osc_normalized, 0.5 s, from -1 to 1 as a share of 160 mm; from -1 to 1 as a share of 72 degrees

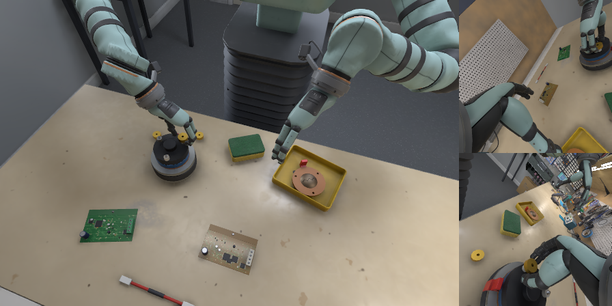R 515 -126 862, 0 -1 -100, 16 99 -1, 30, tips 12 18 104, 18 61 106, 3 60 105. L 514 131 953, 1 0 -100, -93 35 -1, 81, tips 13 16 100, 18 -95 101, 3 -95 102. Base. Camera 851 103 1353, -54 -17 -82, -32 95 2

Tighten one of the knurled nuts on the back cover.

[-0.001, 0.003, 0.006, 0.004, 0.001, 0.320, 0.24, 0.000, 0.000, 0.000, 0.000, 0.000, 0.000, 0.000, 0.000, 0.000, 0.001, 0.002, -0.001, 0.000, 0.000, 0.000, -1.00, 0.000, 0.000, 0.000, 0.000, 0.000, 0.000, 0.000, 0.000, 0.000, 0.000, 0.000, 0.000]
